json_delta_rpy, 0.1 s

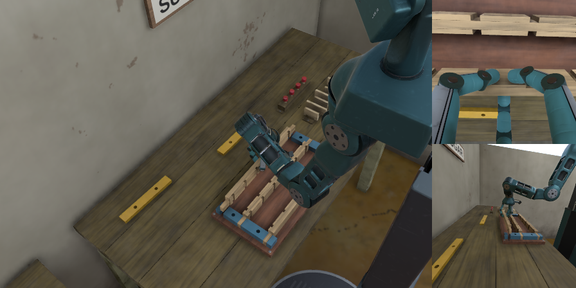R 401 -142 87, 7 2 -100, 47 88 5, 20, tips 0 -16 150, 13 7 150, -21 12 153. Base. Camera -101 593 1260, 45 -46 -77, -77 -63 -7

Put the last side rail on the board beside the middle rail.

{"arm": {"position": {"x": -0.2, "y": -0.4, "z": -1.4}, "rotation": {"roll": -0.1, "pitch": -0.2, "yaw": -0.3}, "grip": 0.04}}
